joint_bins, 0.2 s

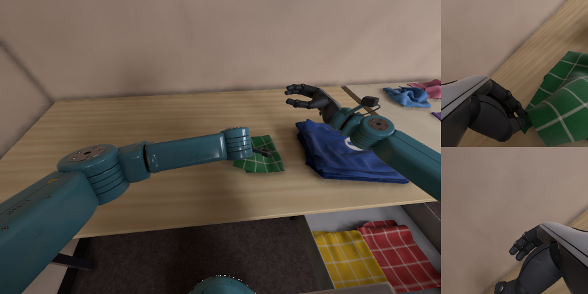R joints 31 62 -29 101 142 -10 12, 588 -266 1051, 34 94 0, 94 -34 0, 50, tips 15 14 124, 21 79 126, 4 79 126. L joints 76 -1 -87 84 22 -86 85, 537 -84 874, 14 0 -99, -99 0 -14, 0, tips 16 -42 122, 24 -54 125, 5 -53 124. Torso joints 277. Base. Head -6 49. Camera 158 -8 1329, 66 -7 -75, -10 -99 0

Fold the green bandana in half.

128 128 128 128 128 128 128 133 128 128 128 128 128 128 128 128 128 130 133 130 138 128 123 128 0 128 128 128 128 128 128 128 128 128 128 128 128 128 128 128
